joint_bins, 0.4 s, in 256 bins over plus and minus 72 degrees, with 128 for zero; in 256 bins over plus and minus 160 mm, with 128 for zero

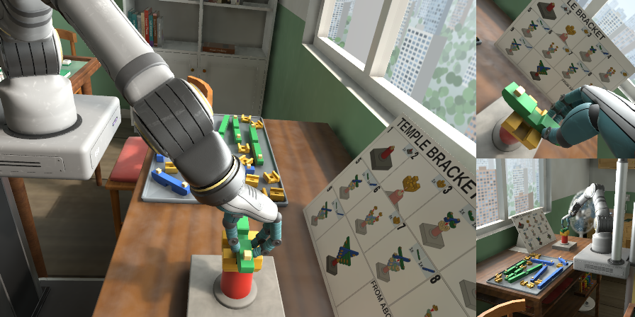R joints 60 43 15 79 26 42 -66, 465 -353 158, -6 5 -100, 100 -2 -6, 13, tips 12 27 105, 20 52 105, 5 53 105. Torso joints 588. Base. Camera 398 -684 493, 11 85 -51, 99 -7 10

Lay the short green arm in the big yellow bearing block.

131 126 131 135 131 118 122 38 127 114 132 129 135 130 128 135 130 128 128 128 128
